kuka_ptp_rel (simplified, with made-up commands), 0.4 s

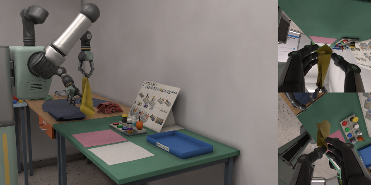R joints 139 8 -103 109 -67 44 -138, 389 38 344, 0 0 -100, 89 -45 0, 0, tips 0 -2 141, 23 11 147, 0 13 149, -23 11 146. L joints 108 85 -130 120 -33 39 -46, 391 219 146, 0 -86 -51, 100 1 -2, 34, tips 0 27 145, 23 -25 147, 0 -25 146, -23 -25 147. Torso joints 717. Base. Camera -323 -1808 566, 50 85 -17, 86 -51 0

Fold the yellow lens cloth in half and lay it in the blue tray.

R: PTP_REL {A1 1.79, A2 0.91, A3 -1.15, A4 0.76, A5 1.53, A6 1.09, A7 -5.86}
L: PTP_REL {A1 -10.58, A2 -0.52, A3 6.83, A4 -1.03, A5 5.31, A6 2.01, A7 -1.80}
L: GRIP(34.0)
